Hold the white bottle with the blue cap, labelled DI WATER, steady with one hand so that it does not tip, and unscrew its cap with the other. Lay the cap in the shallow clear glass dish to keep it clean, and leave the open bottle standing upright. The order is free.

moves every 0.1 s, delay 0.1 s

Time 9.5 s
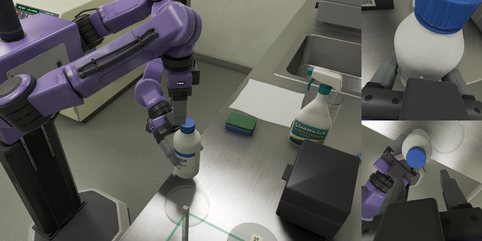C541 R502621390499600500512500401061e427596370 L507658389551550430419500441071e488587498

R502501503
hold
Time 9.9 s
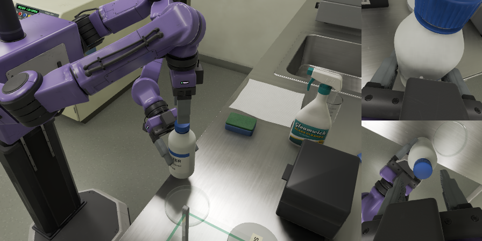C541 R503622391500600500512500401061e427596371 L505658389550550429418500442071e488587498

hold
hold
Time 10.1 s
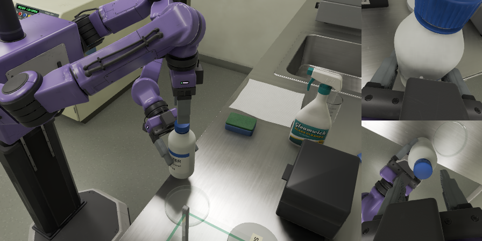C541 R503622391500600500512500401061e427596371 L505658389550550429418500442071e488587498

hold
R499499500
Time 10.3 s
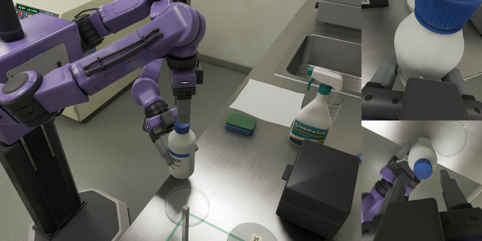C541 R503622392500600500512500401061e427596371 L505658389550550429418500442071e488587498

hold
hold
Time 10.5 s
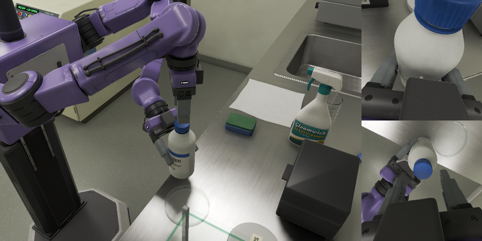C541 R503622391500600500512500401061e427596371 L505658389550550429418500442071e488587498

R499504500
R499510500
R499518499
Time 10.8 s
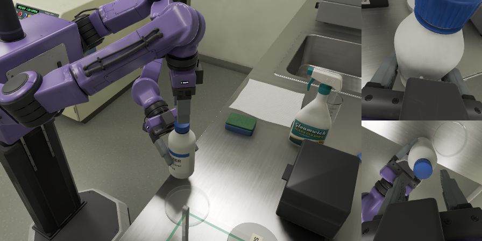C541 R503623392500600500512500401061e427597370 L505658389550550429418500442071e488587498

R500523499
R500524499
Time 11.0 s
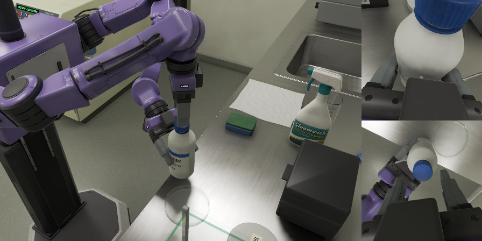C541 R503625391500600500512500401061e427598369 L505658389550550429418500442071e488587498

R499521500
R499516500
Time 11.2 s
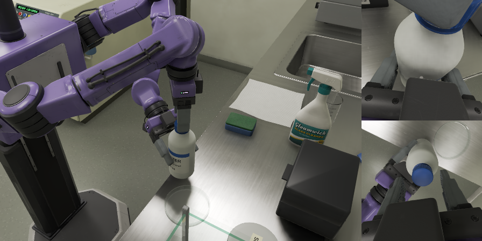C541 R503629391500600500512500401061e427600367 L505658389550550429418500442071e488587498

R499512501
hold
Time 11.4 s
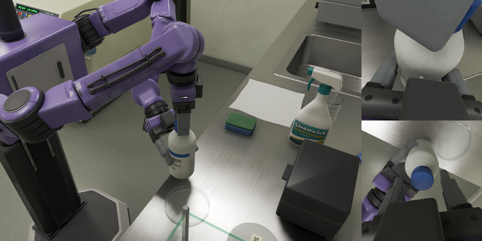C541 R503631391500600500512500401061e427603366 L505658389550550429418500442071e488587498

hold
hold
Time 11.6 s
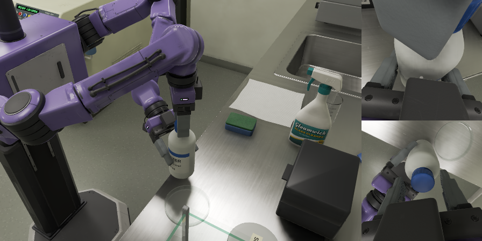C541 R503633391500600500512500401061e427604366 L505658389550550429418500442071e488587498

R499500500500500500460
R499500500500500500460
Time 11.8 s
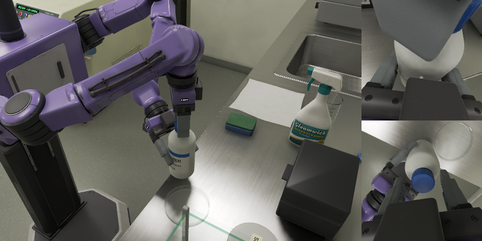C541 R503633391500600500512500401059e427604366 L505658389550550429418500442071e488587498

R499500500500500500460
R499499501500500500490
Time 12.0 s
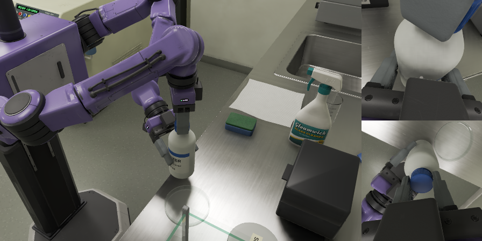C541 R503633391500600500512500401036e427604365 L505659389550550429418500442071e488587499

R499499501500500500490
R499499501500500500490
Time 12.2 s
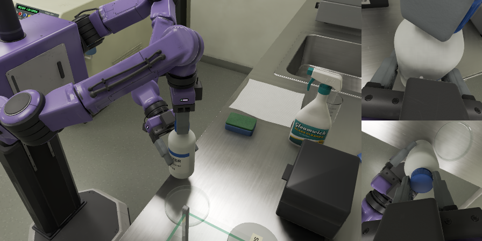C541 R503633391500600500512500401036e427604365 L505658389550550429418500442071e488587499

hold
hold
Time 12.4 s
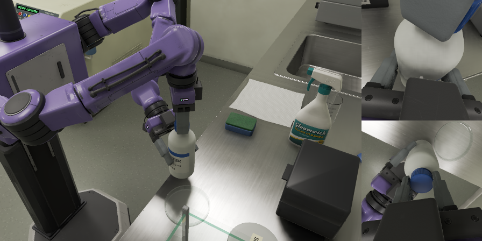C541 R503633391500600500512500401036e427604365 L505658389550550429418500442071e488587499

hold
hold
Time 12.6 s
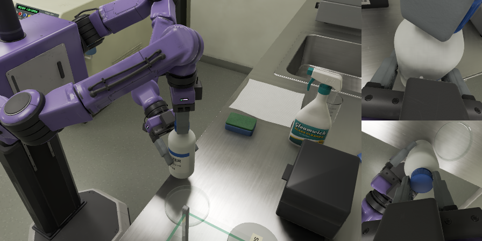C541 R503633391500600500512500401036e427604365 L505658389550550429418500442071e488587499

R500500500500487500500
R500500500500474500500
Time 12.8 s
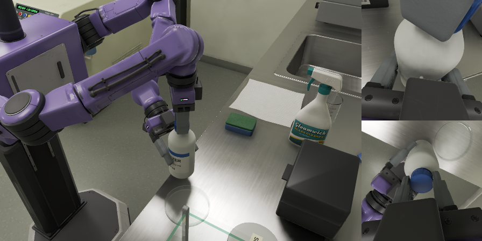C541 R503633391500600500512500401036e427604365 L505658389550550429418500442071e488587499

R499500500500454500500
R499499500500439500500
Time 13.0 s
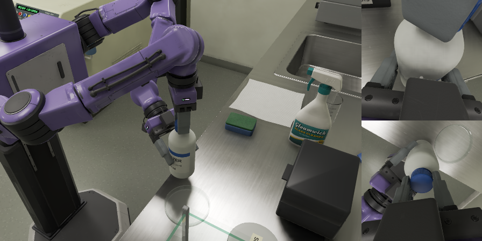C541 R503633391500600500523500403036e427604366 L505658389552550431420500440071e488587498

R499499501500429500500
R499499501500425500500
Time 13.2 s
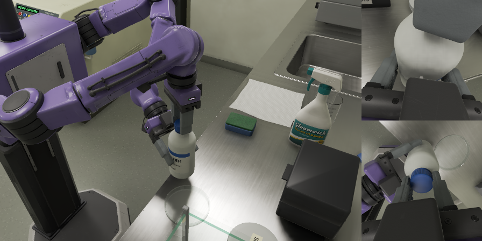C541 R503633391500600500561500421036e427602365 L505658389551550430419500441071e488587498

R499499502500424500500
R499499501500424500500
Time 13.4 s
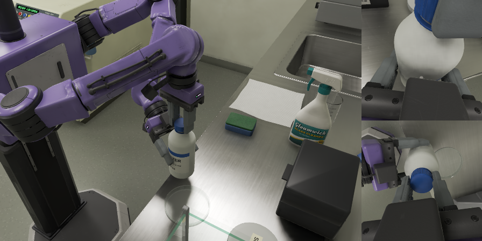C541 R503633391500600500587500451036e427600365 L505658389550550429418500442071e488587499

R499499501501425500500
R499499501501425501500
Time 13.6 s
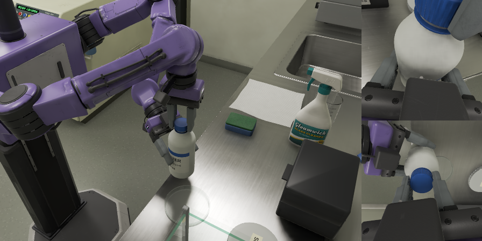C541 R503633391500600499598500479036e426600365 L505658389550550429418500442071e488587499

R499499501501425501500
R499499502500425500500
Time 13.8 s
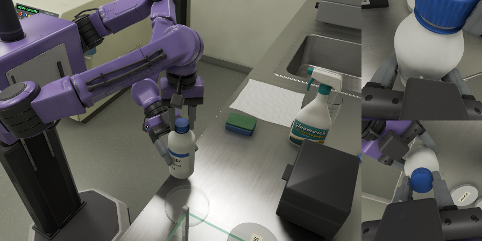C541 R503632391500600500596500527036e426598365 L505658389550550429418500442071e488587499

R499499502501425500500
R498499501501425500500
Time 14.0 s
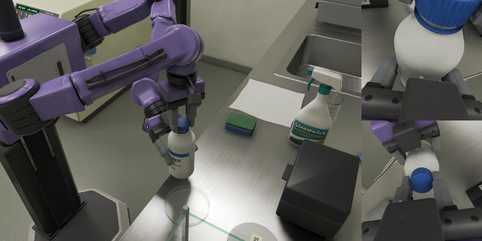C541 R503632391500600499584500554036e426597365 L505658389550550429418500442071e488587499

R498499501501424501500
R498499501501424501500
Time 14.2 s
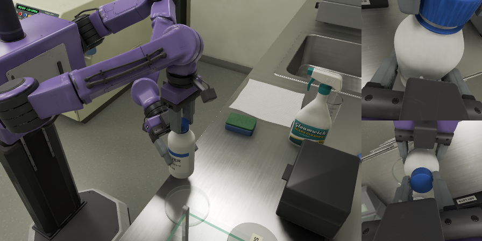C541 R503632391500600500557500582036e425596365 L505658389550550429418500443071e488587499

R499499501500424501500
R499499501500425501500
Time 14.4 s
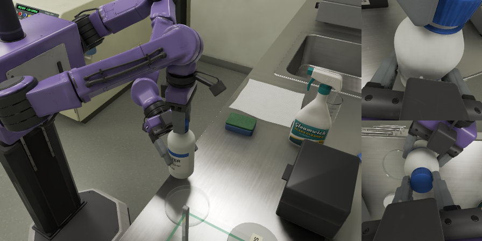C541 R503632391500600500520500598036e425595365 L505658389550550429418500443071e488587499

R498499501500425501500
R498499501500425501500
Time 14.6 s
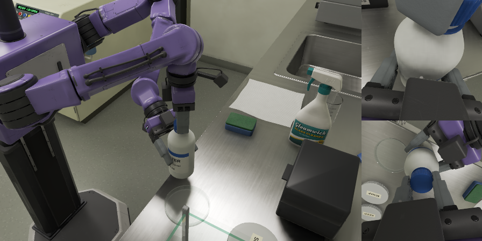C541 R503632391500600499471501596036e425593366 L505658389550550429418500443071e488587498

R498499500501425501500
R498499500501425501500
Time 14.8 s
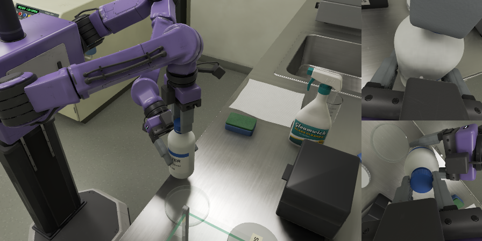C541 R503632391500600499437501577036e424593366 L505658389550550429418500443071e488587498

R499499500501425501500
R499499500500425500500
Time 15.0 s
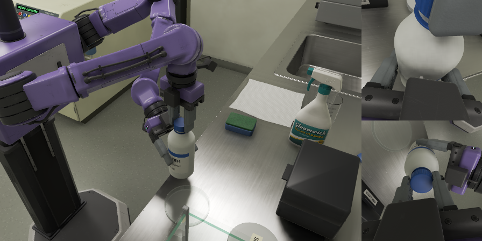C541 R503632391500600500417500556036e424592366 L505658389550550429418500443071e488587498

R499499500500425500500
R498499500500426500500
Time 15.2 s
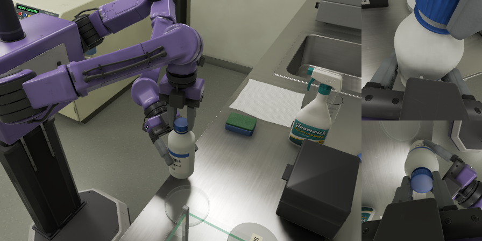C541 R503632391500600500402500519036e424592367 L505658389550550429418500442071e488587498

R498499500500431501500
R499499500500440501500
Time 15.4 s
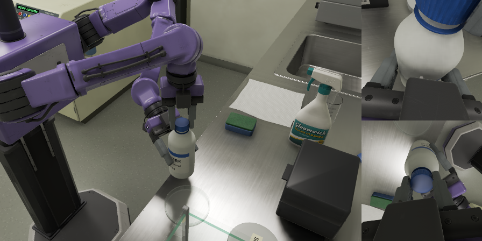C541 R503632391500600500402500481036e424591366 L505658389550550429418500442071e488587498

R499498500500458500500
R499496500500476500500
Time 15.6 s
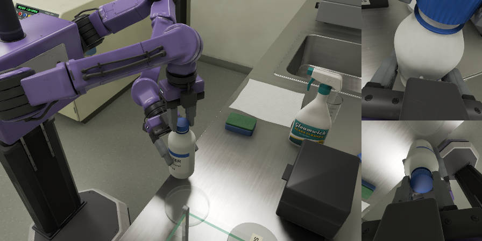C541 R503632391500600500413500451036e424590367 L505658389550550429418500442071e488587498

R499493500
R499491500
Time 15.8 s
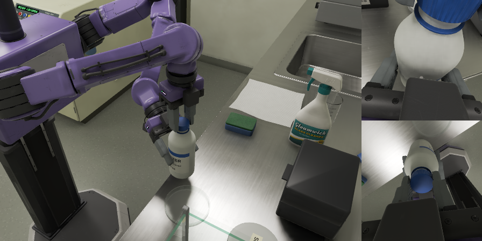C541 R503631391500600500420500440036e424590367 L505658389550550429418500442071e488587498

R499492500
hold
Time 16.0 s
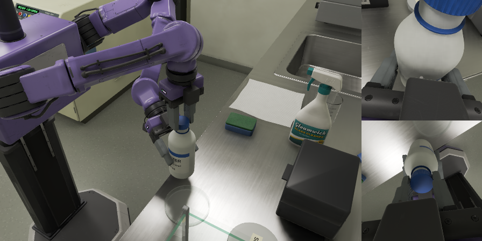C541 R503630391500600500421500439036e424589367 L505658389550550429418500442071e488587498

hold
hold
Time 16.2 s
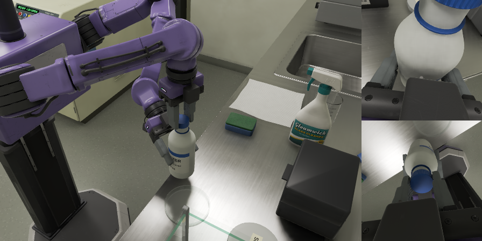C541 R503629391500600500421500439036e424589368 L505658389550550429418500442071e488587498

R500499500
hold
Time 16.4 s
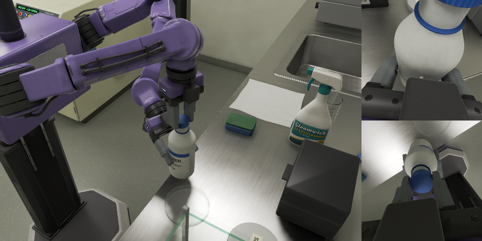C541 R503629391500600500421500439036e424589368 L505658389550550429418500442071e488587498

hold
R499493500
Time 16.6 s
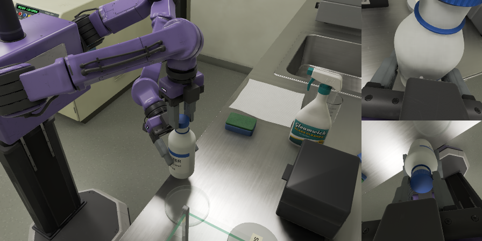C541 R503629391500600500421500439036e424589368 L505658389550550429418500442071e488587498

R499487499
R500482492500501500500 L504498500500499500500
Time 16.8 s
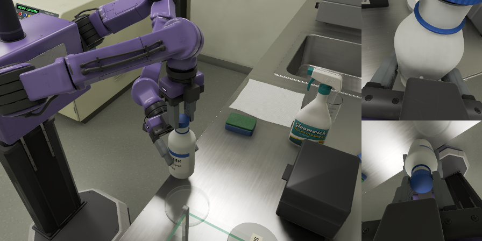C541 R503629391500600500421500439036e424589368 L505658389550550429418500442071e488587498

R501481483500502500500 L510498500500497500500
R503486473500503500500 L521498500500494500500
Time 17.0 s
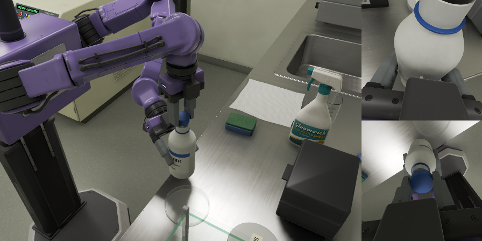C541 R503626390500600500421500439036e423588369 L505658389550550430419500442071e488587498

R503492466500504500500 L531498499499491499500
R504500462500505500500 L541499499499488499500
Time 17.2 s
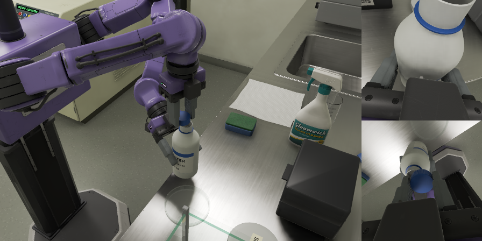C541 R504623385500600500419500441036e423587370 L510658389553550432421500439071e488587497

R504507462500505500500 L549499499500486499500
R503514464500505500500 L554498499500484500500
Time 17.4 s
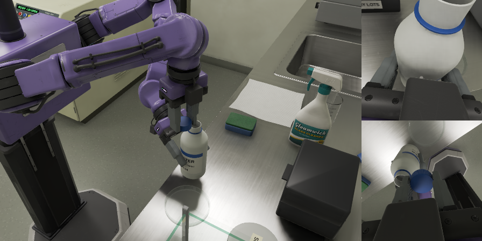C541 R504623380500600500418500443036e423587369 L515658389556550434424500435071e488587497

R503520468499504500500 L556497499500484500500
R502527473499504500500 L557497499500483500500
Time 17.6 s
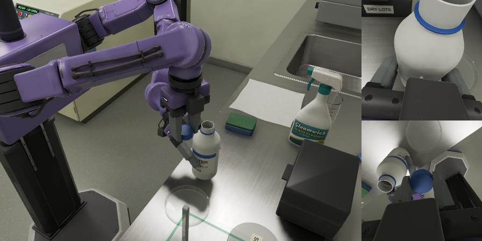C541 R505626375500600501417500445036e423589368 L523658388562550439430500429071e489588494

R502531478 L557498500500483499500
R501536484500502500500 L557498500500483499500
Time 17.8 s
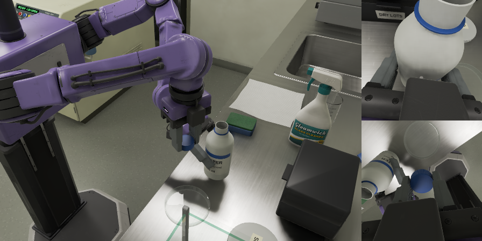C541 R505630371500600500416500446036e423590365 L532658388567551445436500423071e489588491

R501537487 L556499500500484499500
R500539492500501500500 L556500500499484500500
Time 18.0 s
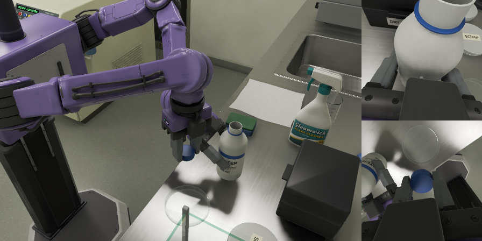C541 R506637368500600500415500447036e423594361 L543659388572550453445500416071e489590486

R500539494 L555501500499484500500
R499539496 L551506500500485500500
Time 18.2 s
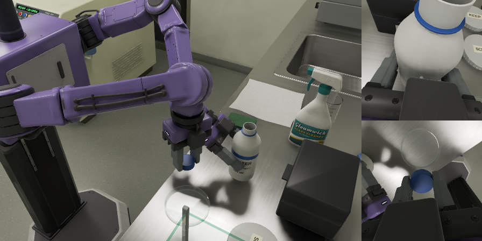C541 R506643366500600500415500448036e423596359 L552659388576551459453500412071e489592481

R499540497 L544510500500486499500
R499540498 L531515500500490499500
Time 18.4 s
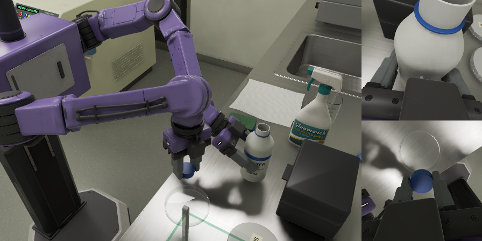C541 R506647366499600500415499448036e423598358 L558660388578551464458500409071e489593479

R499540499e500523490 L518518500
R499539500 L508516501
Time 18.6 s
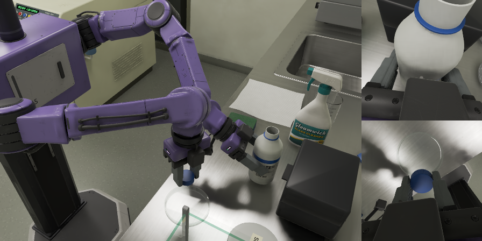C541 R506655365499600500415499448036e423602355 L564663388581550469464500407071e489598474

R499539501 L503512501
R499536500
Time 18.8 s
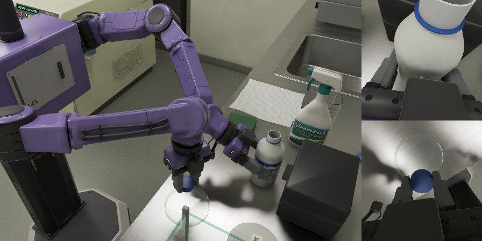C541 R506660365499600500415499448036e423604355 L564665388581550469464500407071e489599473

R499532500
R499525500 L499500500
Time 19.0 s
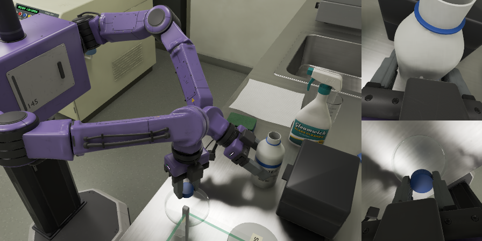C541 R506667365499600500415499448036e423609354 L565666388581550469464500407071e489600472

R499519500
R500512500
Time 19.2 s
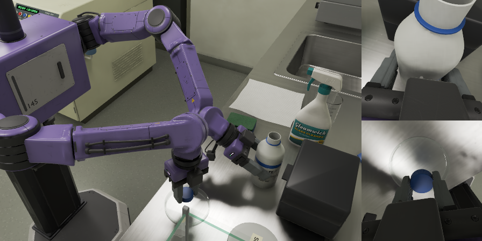C541 R506669365500600500415500448036e423610354 L565666388581550469464500407071e489600472

hold
R500502500
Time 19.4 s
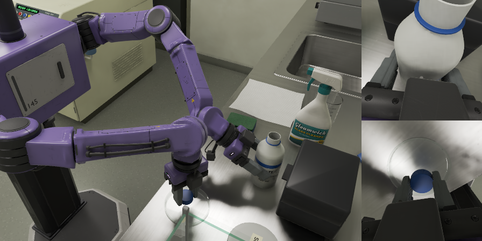C541 R506671365500600500415500448036e423611353 L565666388581550469464500407071e489600472

hold
hold
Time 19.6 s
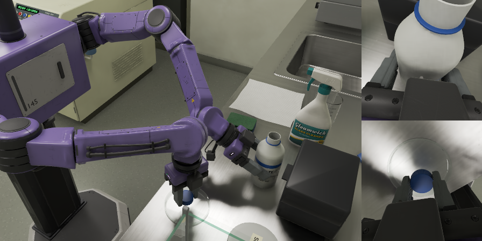C541 R506672365500600500415500448036e423611354 L565666388581550469464500407071e489600472

hold
R499503500
R499507500
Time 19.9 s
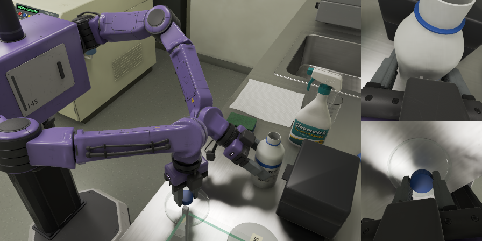C541 R506672365500600500415500448036e423611353 L565666388581550469464500407071e489600472

R500513500
R500517500
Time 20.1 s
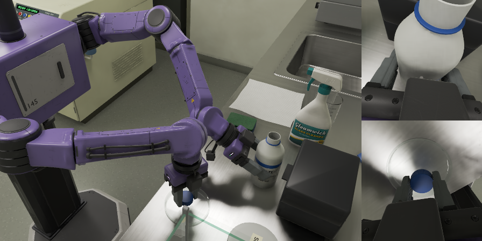C541 R506673365500600500415500448036e423612353 L565666388581550469464500407071e489600472

R500517501
R500515501
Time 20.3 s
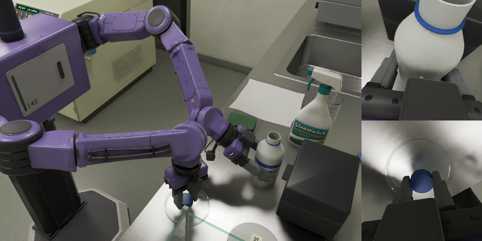C541 R506676365500600500415500448036e423613354 L565666388581550469464500407071e489600472

R500512500
R499509500500501500518 L500500500500499500523
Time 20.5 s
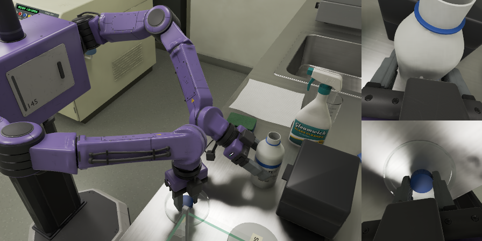C541 R506678365500600500415500448036e423615354 L565666388581550469464500407071e489600472

hold
hold
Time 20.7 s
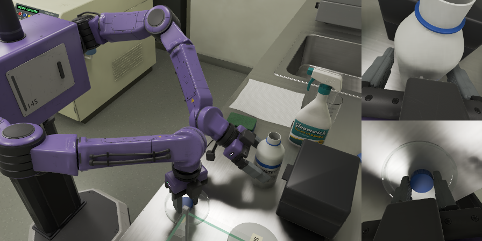C541 R506680365500600500414500448054e423615354 L565667388581550470465500406094e489600472

hold
hold
